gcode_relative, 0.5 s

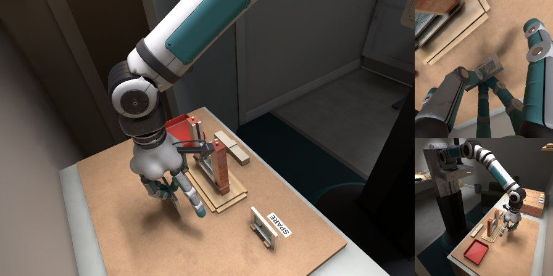R 768 -20 101, 0 0 -100, 98 21 0, 3, tips 0 -10 146, 90 -29 145, 6 7 147, -7 7 147, -89 -29 145. Camera 747 347 551, -16 -72 -67, -94 31 -11

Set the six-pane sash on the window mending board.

G91 G1 X1.0 Y0.6 Z-8.8 A1.0 B0.4 C0.0 S0.0
